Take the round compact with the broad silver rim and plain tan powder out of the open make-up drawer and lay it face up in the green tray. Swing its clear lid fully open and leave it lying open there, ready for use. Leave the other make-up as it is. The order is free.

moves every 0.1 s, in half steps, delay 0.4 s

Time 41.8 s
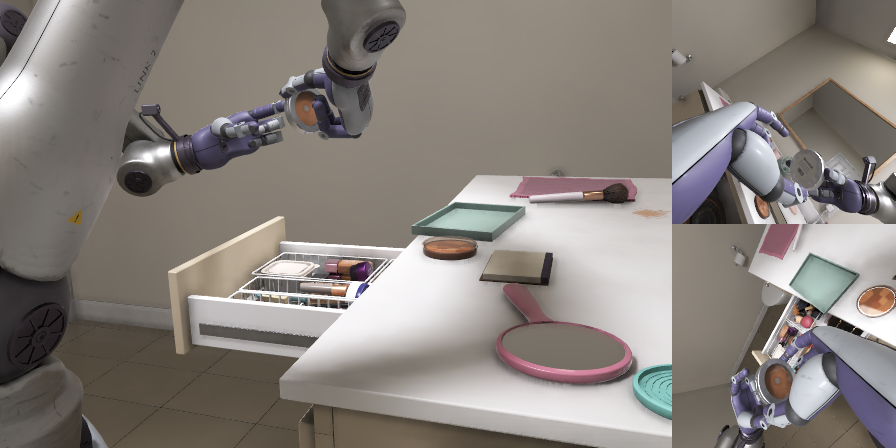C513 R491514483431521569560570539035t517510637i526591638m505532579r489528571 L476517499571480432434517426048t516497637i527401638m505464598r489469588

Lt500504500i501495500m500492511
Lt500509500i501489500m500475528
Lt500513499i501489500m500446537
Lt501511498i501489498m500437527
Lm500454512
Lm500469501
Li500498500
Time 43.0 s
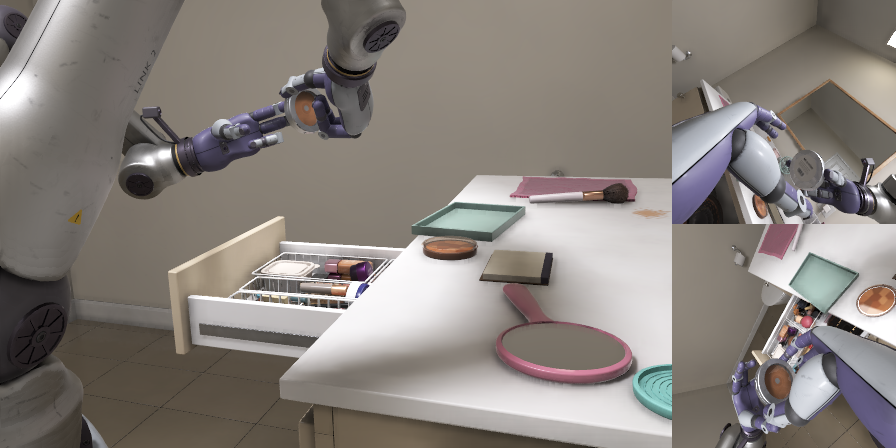C513 R491514483431521569560570539035t517510637i526591638m505532579r489528571 L476517499570479432434517427106t517512635i528385637m506387638r489469588

L515494485t500490501i499506501m500506500
L530488470498500500500i499511501m500512500
L536486464t500491501i499506500
L534488470t500495500i500504500m500505500
L527490473i500499500
L519494479t500493501i500503501m500502501r500500499
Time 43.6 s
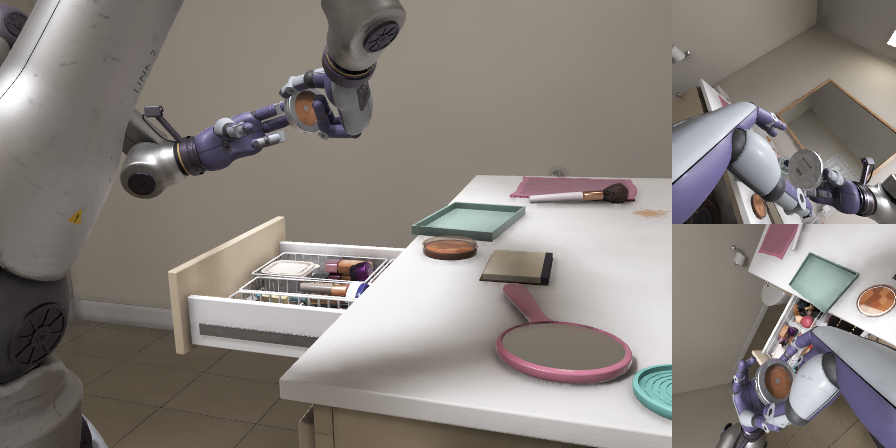C513 R491514483431521569560570539035t517510637i526591638m505532579r489528571 L478516497570479432434517427104t517508636i528388638m505388638r489469588

L515496483t499500500i500503500m500501500r500500501
L515496485
Lt500503500r500500501
hold
L500500500
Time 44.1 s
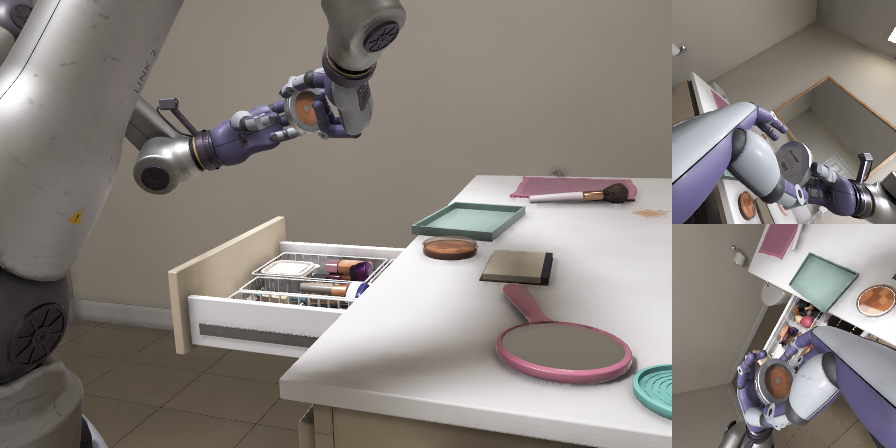C513 R491514483431521569560570539035t517510637i526591638m506532579r489528571 L486514490570478432434516427086t517498637i527394638m505396638r489469588

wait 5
Lt500496500i500505500m500505500
hold
Lm500505500
Lt500497500i500504500m500505500
Lt500497500i500505500m500505500
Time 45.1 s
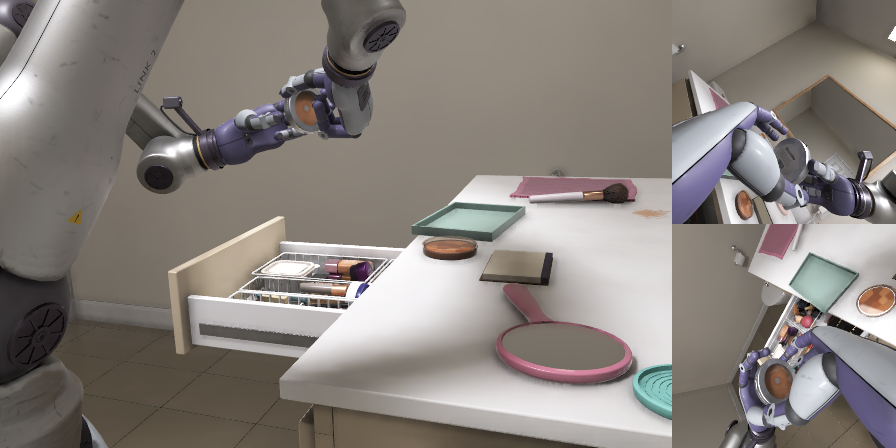C513 R491514483431521569560570539035t517510637i526591638m506532579r489528571 L487513488570479432434516427088t517501637i527397638m505397638r489470589

Lt500497500m500505500
Lt500497500i500505500m500505500
Lt500496500i500505500m500505500
Li500505500m500505500
Lt500496500i500505500m500499500
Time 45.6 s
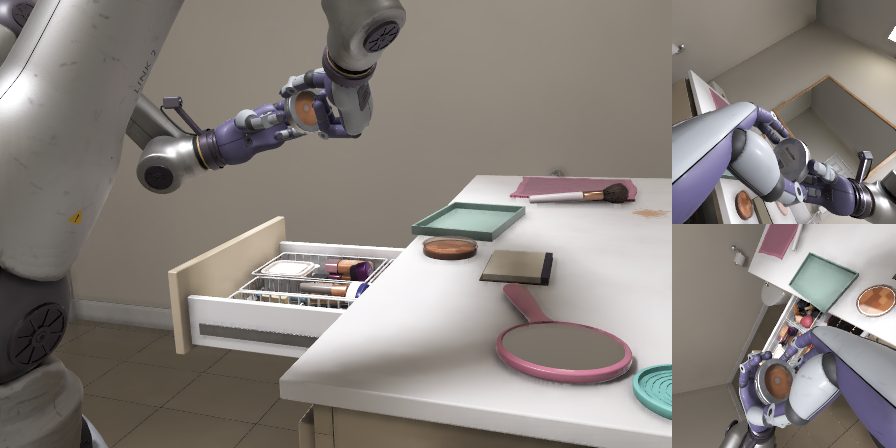C513 R491514483431521569560570539035t517510637i526591638m505532579r489528571 L487513488570479432434516427074t517495637i527404638m505405638r489470589

Lt500499500i500501500m500501500
Lt500494500i500502500m500504499r500500497
Lt500489500i500505500m500507499r500502495
Lt500487500i500507500m500508499
Lt501487499i499508499r500501495
Lm500508499r500501495
Lr500501495
